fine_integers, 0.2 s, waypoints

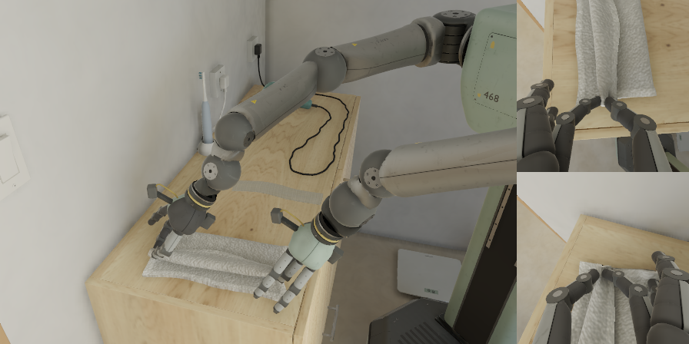R 849 -242 41, 57 -23 -79, -38 -92 0, 2, tips 0 -14 145, 23 78 145, 0 5 147, -23 78 145. L 650 -56 40, 30 -40 -87, -78 -62 1, 1, tips 0 11 145, 23 -78 145, 0 -8 148, -23 -78 145. Camera 980 452 655, -40 -75 -53, -88 48 0
84947,-24226,4109,28033,-5559,9617,161,0,-1421,14521,2303,7774,14504,0,511,14716,-2303,7790,14532,64953,-5639,4009,25480,-12255,6690,123,0,1074,14545,2303,-7773,14495,0,-819,14761,-2303,-7774,14494

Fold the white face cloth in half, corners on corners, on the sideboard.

84944,-24220,4097,28037,-5561,9617,2262,0,-2625,14465,2303,9617,13385,0,2269,14659,-2303,9674,13364,64958,-5643,4027,25484,-12258,6688,2327,0,2636,14541,2303,-9616,13476,0,-2371,14657,-2303,-9616,13476
